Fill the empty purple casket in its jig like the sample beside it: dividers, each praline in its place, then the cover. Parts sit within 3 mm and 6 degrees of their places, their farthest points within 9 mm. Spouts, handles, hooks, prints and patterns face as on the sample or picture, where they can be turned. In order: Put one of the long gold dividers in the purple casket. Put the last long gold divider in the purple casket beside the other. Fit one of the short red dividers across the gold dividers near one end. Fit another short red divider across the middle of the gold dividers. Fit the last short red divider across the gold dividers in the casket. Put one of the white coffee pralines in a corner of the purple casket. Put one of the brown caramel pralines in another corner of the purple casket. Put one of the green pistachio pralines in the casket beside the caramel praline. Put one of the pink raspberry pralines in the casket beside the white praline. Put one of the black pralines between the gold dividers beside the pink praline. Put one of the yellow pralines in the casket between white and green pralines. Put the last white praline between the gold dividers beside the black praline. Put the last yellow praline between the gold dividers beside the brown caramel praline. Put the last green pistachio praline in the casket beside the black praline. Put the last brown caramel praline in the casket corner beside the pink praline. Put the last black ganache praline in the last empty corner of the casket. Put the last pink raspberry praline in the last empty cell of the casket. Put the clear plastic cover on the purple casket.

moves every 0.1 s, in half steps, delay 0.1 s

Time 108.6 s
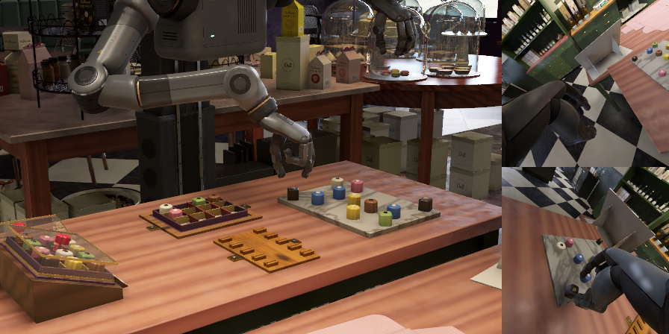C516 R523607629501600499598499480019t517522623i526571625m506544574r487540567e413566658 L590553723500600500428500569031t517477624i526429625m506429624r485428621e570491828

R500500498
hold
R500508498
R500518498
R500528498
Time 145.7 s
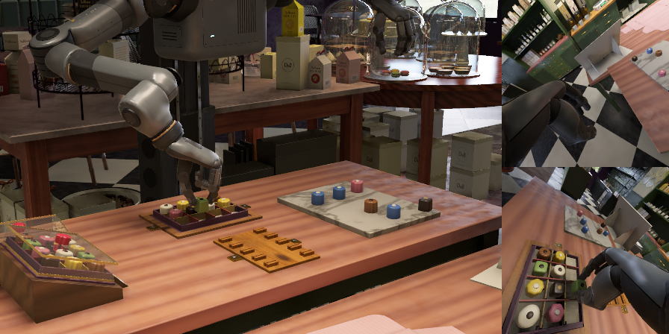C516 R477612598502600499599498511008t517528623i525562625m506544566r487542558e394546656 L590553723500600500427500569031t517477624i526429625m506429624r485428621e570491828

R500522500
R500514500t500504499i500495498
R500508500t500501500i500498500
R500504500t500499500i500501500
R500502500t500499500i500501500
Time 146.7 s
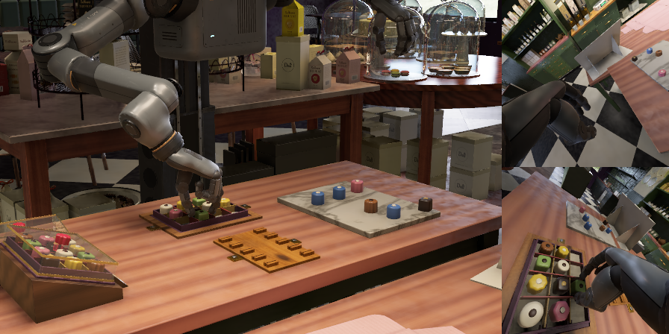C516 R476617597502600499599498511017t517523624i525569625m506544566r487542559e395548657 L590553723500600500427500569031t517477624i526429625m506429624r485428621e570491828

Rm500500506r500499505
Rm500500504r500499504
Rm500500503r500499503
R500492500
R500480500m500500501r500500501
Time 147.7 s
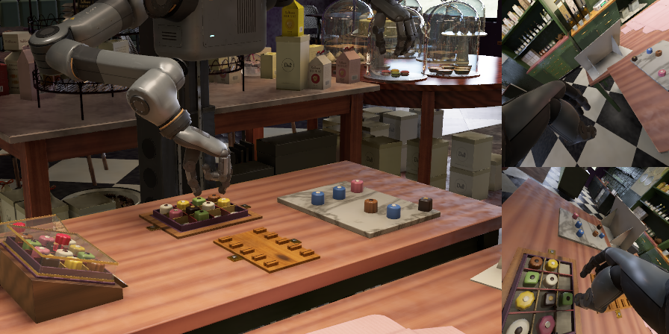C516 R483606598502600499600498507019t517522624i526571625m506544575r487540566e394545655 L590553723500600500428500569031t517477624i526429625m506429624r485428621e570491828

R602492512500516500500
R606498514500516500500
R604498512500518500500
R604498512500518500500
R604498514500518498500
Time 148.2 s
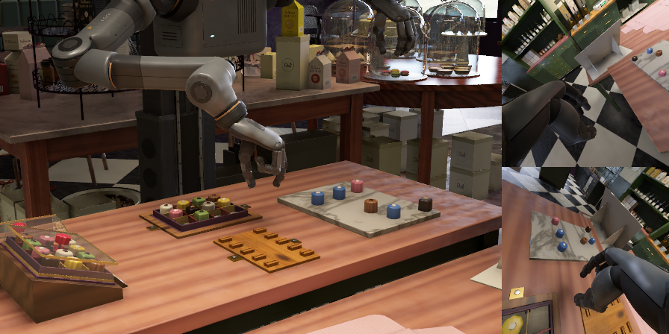C516 R510604601501600499600499492019t517522624i526571625m506544575r487540566e408550648 L590553723500600500427500569031t517477624i526429625m506429624r485428621e570491828

R604498514498518498500
R602498512498516498500
R602498512500516500500
R604498512500518500500
R604498512500518498500
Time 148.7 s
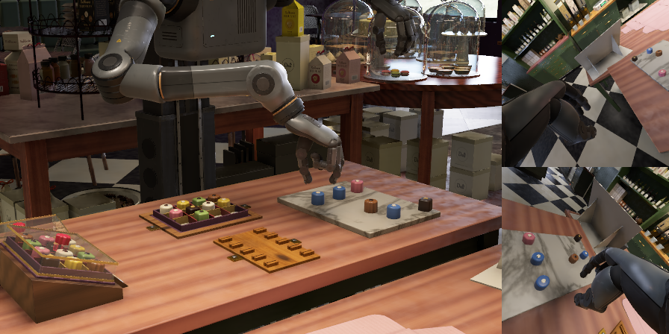C516 R536603604501600500597499478019t517522624i526571625m506544575r487540566e429558644 L590553723501600500427500569031t517477624i526429625m506429624r485428621e570491828

R602498512500516498500
R585508510498512500500
R565518508498508500500
R537526504
R510526501
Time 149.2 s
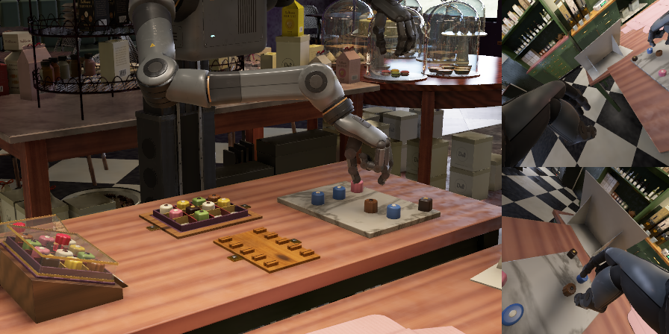C516 R560604607501600500594499466019t517522624i526571625m506544575r487540566e452561646 L590553723500600500427500569031t517477624i526429625m506429624r485428621e570491828

R500518500
hold
hold
hold
R500510500
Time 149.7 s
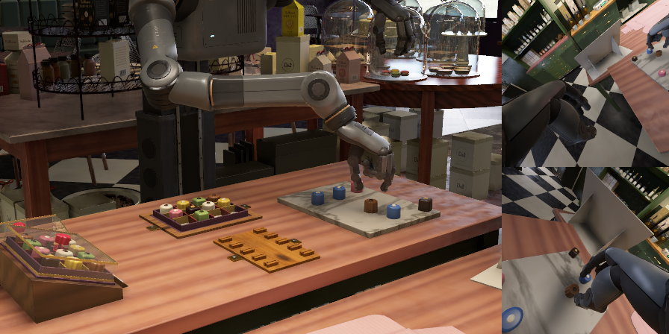C516 R562608608502600499594498465019t517522624i526571625m506544575r487540566e454562647 L590553723500600500428500569031t517477624i526429625m506429624r485428621e570491828

R500522498
R498530498500500498500
R500532500t500503500i500496500
R500528502t500505500i499494500
R500518502t500505500i499494500
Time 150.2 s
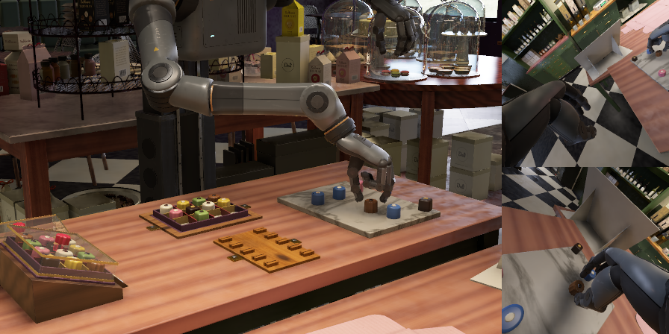C516 R562615607502600499594498465016t517524624i525569625m506544575r487540566e454564648 L590553723500600500428500569031t517477624i526429625m506429624r485428621e570491828

R500510500t500504500i499494500
Rt500499500i500498500
Rt501504499i500495498m500500499r500500499
Rt501506498i500493497m500500497r500500497
Ri500494498
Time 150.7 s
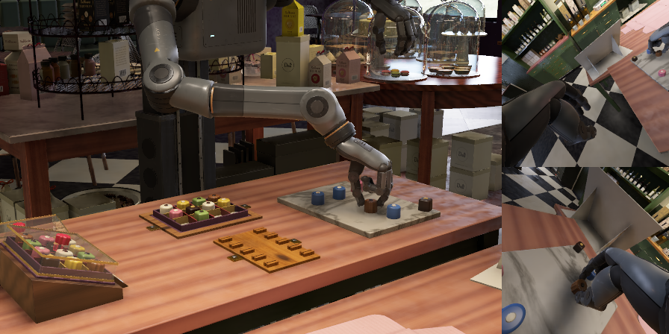C516 R562616607503600499594497465011t517526623i525564625m506544574r487540566e455564649 L590553723500600500427500569031t517477624i526429625m506429624r485428621e570491828

Rt501507499m500500497r500500497
Rm500500497r500500497
Ri500494499m500500497r500500497
R500498500
R500488500m500500497r500501498
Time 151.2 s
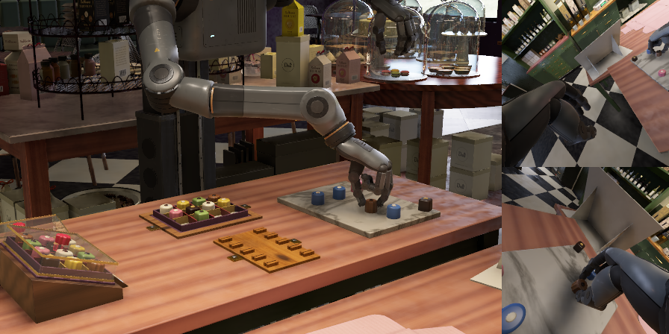C516 R562616607502600499594497465009t517528623i525563625m506544569r487540561e455564649 L590553723500600500427500569031t517477624i526429625m506429624r485428621e570491828

R498476498
R488458497
R471448495m500501498r500501498
R437464490
R406486485500502500500
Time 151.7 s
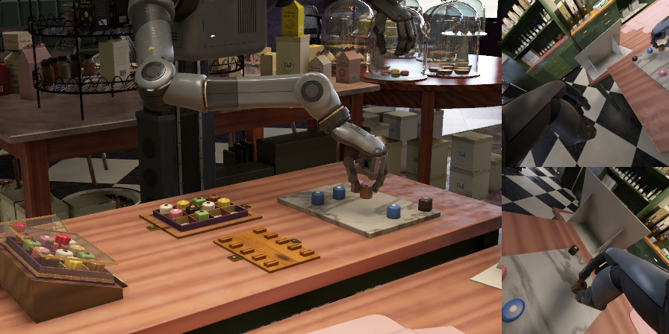C516 R559609607503600499594497465009t517528623i525563625m506544566r487542559e451563647 L590553723500600500427500569031t517477624i526429625m506429624r485428621e570491828

R392500483
R390500483502502502500e401486500
R392500483502502502500e404478503
R394500482500502500500
R394500482500502500500
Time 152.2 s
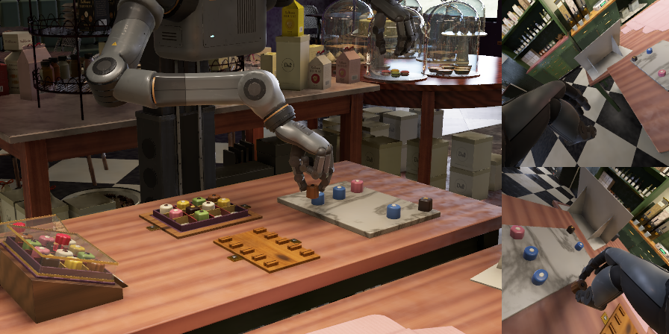C516 R529607602503600499593497463009t517528623i525563625m506545565r487542558e426560647 L590553723500600500428500569031t517477624i526429625m506429624r485428621e570491828

R392500483
R392498483502502502500
R394500482
R394500482500502500500
R394500484500502500500
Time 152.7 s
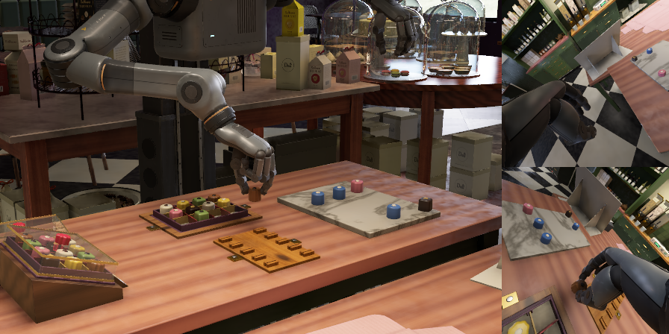C516 R500606597503600499592497462009t517528623i525563625m506545565r487542558e402551652 L590553723500600500428500569031t517477624i526429625m506429624r485428621e570491828

R394498482
R396498482500502500500
R406504485
R420510488
R453516493
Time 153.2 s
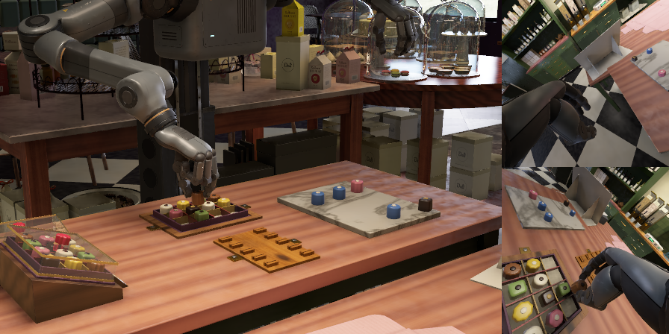C516 R472606593503600498592496460009t517528623i525563625m506545565r487542558e386539661 L590553723500600500428500569031t517477624i526429625m506429624r485428621e570491828

R481522496
R496516498
hold
hold
hold
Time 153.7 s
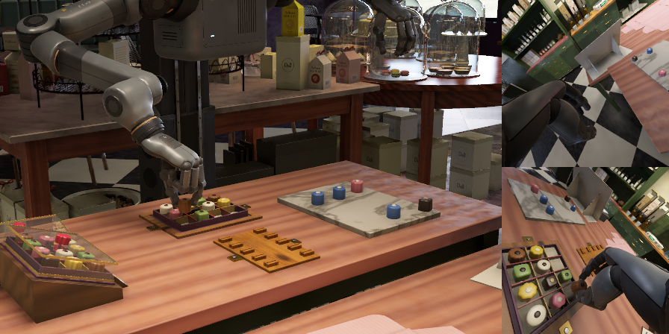C516 R468610592503600498592497460009t517528623i525563625m506545565r487542558e384539663 L590553723500600500427500569031t517477624i526429625m506429624r485428621e570491828

R502508500502502502500
R502518500
R502524500
R500526500
R500522500
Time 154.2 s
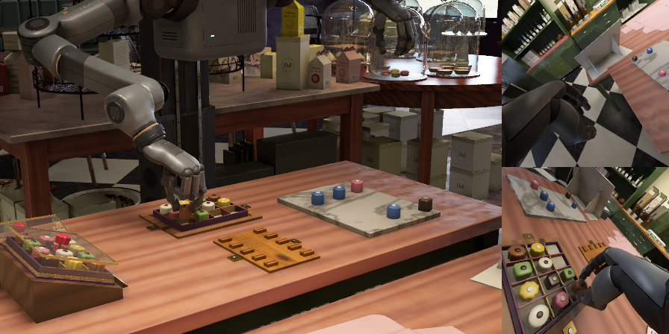C516 R468614592502600499591498460009t517528623i525563625m506545565r487542558e386541662 L590553723500600500427500569031t517477624i526429625m506429624r485428621e570491828

R500516500t500504499i500496499
R500508500t500501500i500499500
R500504500t500499500i500501500
Rt500499500i500501500
Rt500498500i500502500
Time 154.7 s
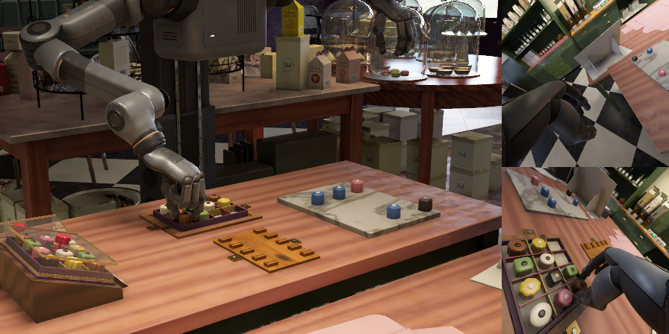C516 R468617592502600499591498460010t516527624i525564625m506545565r487542558e386543663 L590553723500600500427500569031t517477624i526429625m506429624r485428621e570491828

Rt500498500i500503500
Rt501494500i501507500m500500502r500500501
Rt501493500i501507500m500499505r500499505
Rt501493500m500499507r500499505
Rt501493501i500501500m500500506r500499506
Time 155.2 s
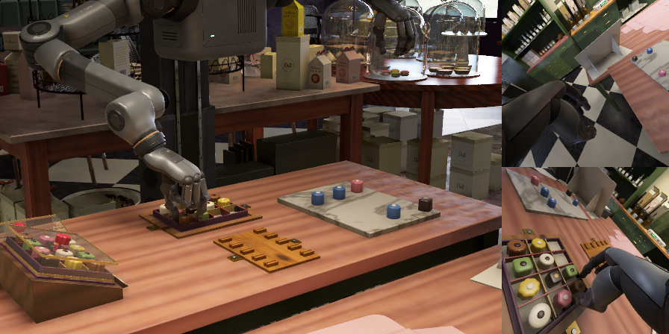C516 R468617592502600499591498460017t517524623i526571625m506544569r487541561e386543662 L590553723500600500427500569031t517477624i526429625m506429624r485428621e570491828

Ri500499500m500500504r500499504
R498498500t500496500m500500503r500499503
R500488500t500501500r500500502
R504472500t499504500
R510450501
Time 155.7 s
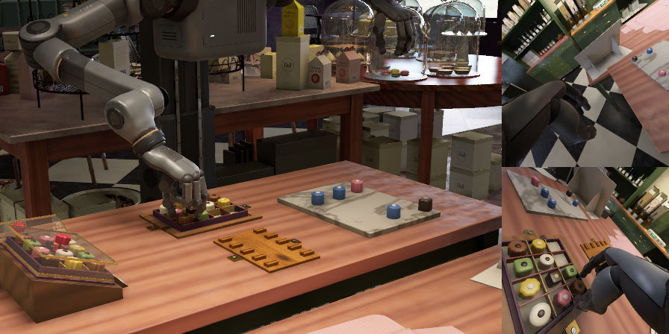C516 R468615592502600499591498460022t517518624i526571625m506544575r487540566e386542663 L590553723500600500428500569031t517477624i526429625m506429624r485428621e570491828

R524440504500502500500
R553452509500504500500
R582468512500506500500
R598486512500508500500
R606496514500510500500
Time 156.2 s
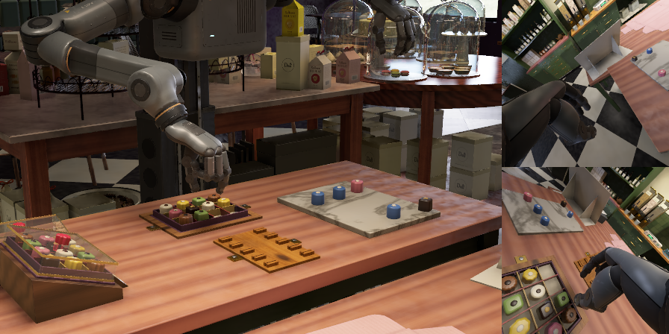C516 R482604594502600499590498456019t517522624i526571625m506544575r487540567e388540659 L590553723500600500428500569031t517477624i526429625m506429624r485428621e570491828

R608498515500510500500
R604496516498508500500
R604498516498508498500
R604498516500508498500
R606498516500508500500
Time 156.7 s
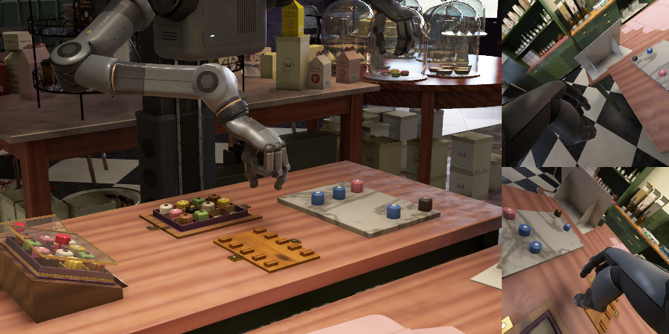C516 R511603598502600499586498449019t517522624i526571625m506544575r487540567e406553651 L590553723501600500427500569031t517477624i526429625m506429624r485428621e570491828

R606498516498510500500
R606498516498510498500
R606498516500508498500
R606496516500508500500
R604498516500508500500
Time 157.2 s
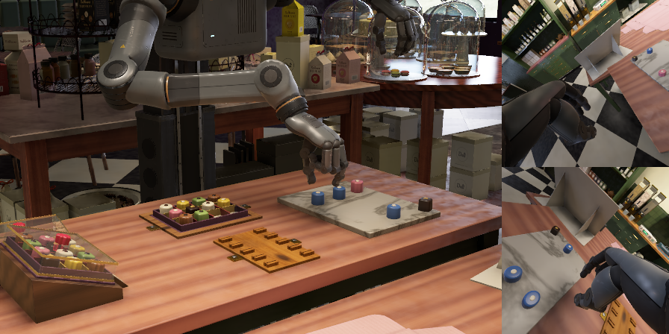C516 R537603602502600499582498443019t517522624i526571625m506544575r487540567e431562647 L590553723501600500427500569031t517477624i526429625m506429624r485428621e570491828

R604498516498508498500
R606498516498510498500
R606498516500510498500
R604498516500508500500
R604498516498508500500
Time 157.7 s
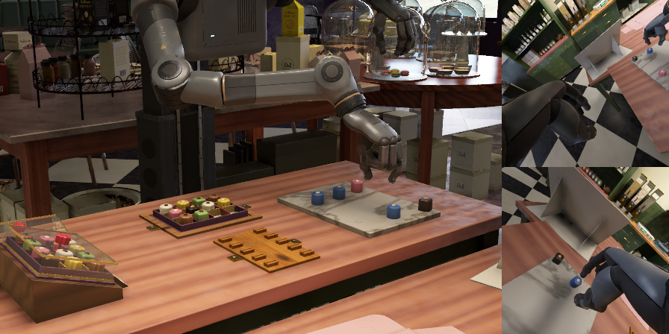C516 R568603607501600499576499435019t517522624i526571625m506544575r487540567e460562648 L590553723501600500427500569031t517477624i526429625m506429624r485428621e570491828

R598500512498508498500
R581510510
R557520508
R526526503
R506524497
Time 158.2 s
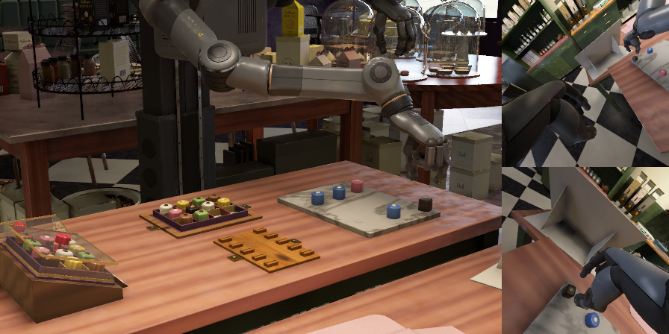C516 R590605610501600499574498432019t517522624i526571625m506544575r487540567e485554656 L590553724500600500427500569031t517477624i526429625m506429624r485428621e570491828

R496514496
hold
hold
R500500500
R500504500500502500500
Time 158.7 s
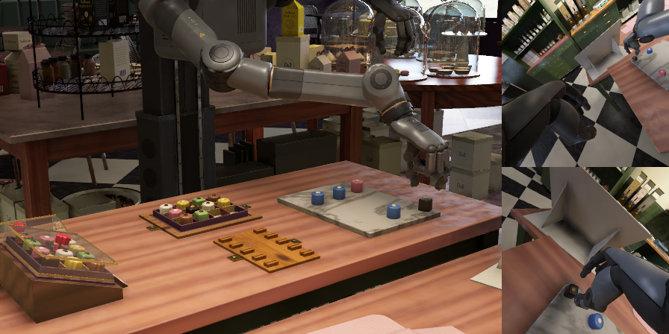C516 R590608610502600499574498432019t517522624i526571625m506544575r487540567e486554657 L590553723500600500428500569031t517477624i526429625m506429624r485428621e570491828

R500514500
R500524500500502500500
R500532498
R500534498t500504500i499496500
R500526500t500505500i499495500
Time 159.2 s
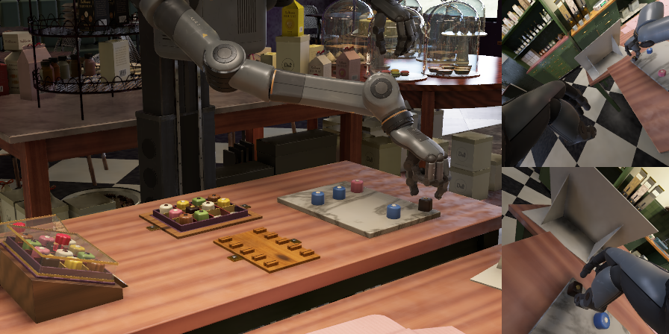C516 R590613609501600499573498431019t517522624i526571625m506544575r487540567e487555659 L590553723500600500427500569031t517477624i526429625m506429624r485428621e570491828

R500516502t500505500i499494500
Rt500505500i499494500
R500502500t500505500i499494500
Rt500501500i500498500
Rt501504498i500495498m500500499r500500499
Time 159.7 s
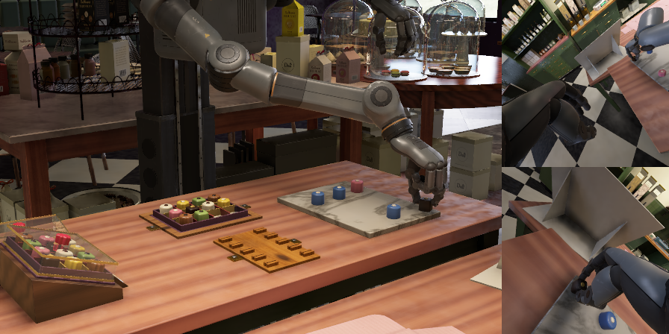C516 R590616610501600499573498431009t516528624i525564626m506544575r487540567e489555661 L590553723500600500427500569031t517477624i526429625m506429624r485428621e570491828

Rt501507498i499493497m500500497r500500497
hold
Rt501508498m500500497r500500497
Rm500500497r500500497
R498496500t502507499m500500497r500500497
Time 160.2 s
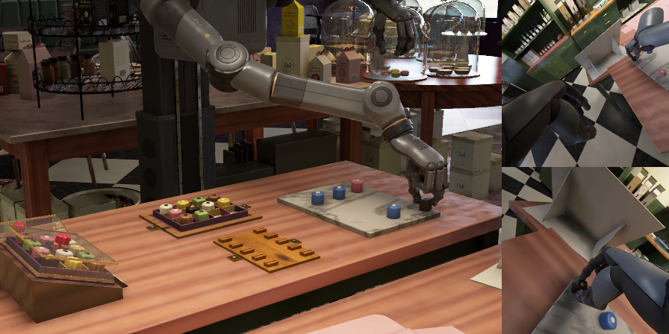C516 R590617610501600499573498431007t516529623i525562624m506544571r487541563e489555661 L590553723500600500427500569031t517477624i526429625m506429624r485428621e570491828

R498486500i500494499m500500497r500500497
R496472498
R488456499m500500497r500501498
R470452501502494500500e452508465
R436468500502482500500
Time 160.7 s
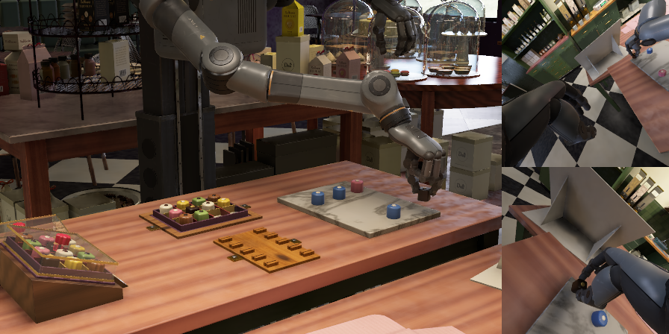C516 R589611610502600499573498431007t516530623i525562625m506544567r487541559e485556658 L590553723500600500427500569031t517477624i526429625m506429624r485428621e570491828

R407490499500472500500
R397500498500466500500
R398500500502464502500
R400500502502464502500
R402500502502464500500
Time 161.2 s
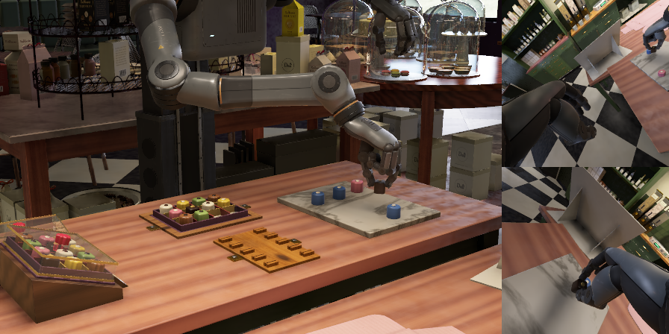C516 R564607609502600499589498454006t517530623i525562625m506544566r487542559e458562648 L590553723500600500428500569031t517477624i526429625m506429624r485428621e570490828

R402502502502462500500
R400500500502462502500
R399500498502464502500
R400500500502464500500
R401500500502462500500
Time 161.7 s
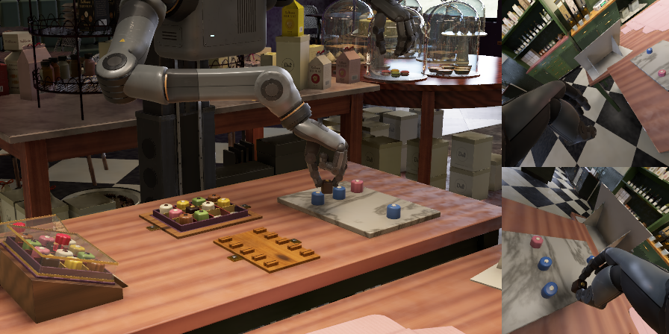C516 R540606609502600499598498483006t517530623i525562625m506544566r487542559e431558644 L590553723500600500428500569031t517477624i526429625m506429624r485428621e570490828

R400500500500462500500
R400500500502464500500
R400500500502464502500
R399500498502464502500
R403500498502466500500
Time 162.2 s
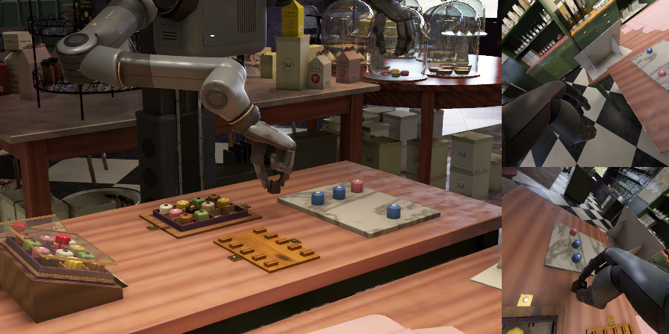C516 R513606610502600499599498516006t517530623i525562625m506544566r487542559e411548645 L590553723500600500428500569031t517477624i526429625m506429624r485428621e570490828

R411504499502474500500
R430510499502484500500
R460518498
R484522498500498502500e498498500
hold
